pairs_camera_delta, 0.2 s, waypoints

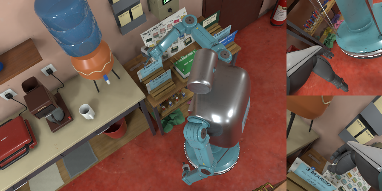R 19 -272 1668, 6 32 94, -56 -77 30, 18, tips 15 29 124, 22 64 127, 4 60 127. L 341 593 1828, 19 59 79, 15 78 -61, 96, tips 15 12 123, 21 -106 124, 4 -106 125. Base. Camera 2327, -17 -47 -87

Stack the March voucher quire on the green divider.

R: position x=+4 y=+7 z=+11 rotation rx=-0.2 ry=+0.3 rz=+0.0 grip=-8 thumb thumb_x=+1 thumb_y=+4 thumb_z=+0 index index_x=+0 index_y=-6 index_z=-2 middle middle_x=+0 middle_y=-3 middle_z=-2 | L: position x=+0 y=+0 z=+0 rotation rx=+0.2 ry=+0.2 rz=-0.2 thumb thumb_x=+0 thumb_y=+0 thumb_z=+0 | base forward=+0 left=+0 turn_left=+0.0
